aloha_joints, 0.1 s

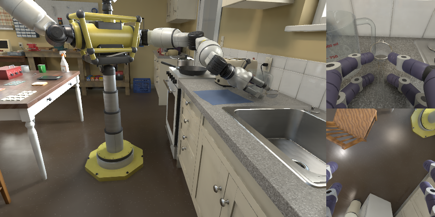R joints 19 137 -14 91 -45 98 80, 384 -813 1337, 0 0 -100, 0 100 0, 202, tips 29 -117 235, 29 116 235, -29 116 235, -29 -116 235. L joints 91 20 -108 58 -142 91 16, 1043 519 954, 42 79 -45, 88 -47 0, 32, tips 30 29 234, 29 -29 235, -29 -29 234, -29 29 234. Torso joints 604. Camera 1513 -587 1246, -73 57 -38, 61 79 3
[1.581, 0.347, -1.878, 1.007, -2.484, 1.585, 0.288, 0.16, 0.030, 0.029, 0.234, 0.029, -0.029, 0.235, -0.029, -0.029, 0.234, -0.029, 0.029, 0.234, 0.333, 2.391, -0.246, 1.590, -0.793, 1.719, 1.402, 1.00, 0.029, -0.117, 0.235, 0.029, 0.116, 0.235, -0.029, 0.116, 0.235, -0.029, -0.116, 0.235, 0.604]

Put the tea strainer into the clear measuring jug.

[1.577, 0.346, -1.877, 1.000, -2.479, 1.581, 0.284, 0.16, 0.030, 0.029, 0.234, 0.029, -0.029, 0.234, -0.029, -0.028, 0.234, -0.029, 0.029, 0.234, 0.332, 2.392, -0.245, 1.589, -0.793, 1.718, 1.403, 1.00, 0.029, -0.117, 0.235, 0.029, 0.116, 0.235, -0.029, 0.116, 0.235, -0.029, -0.116, 0.235, 0.604]
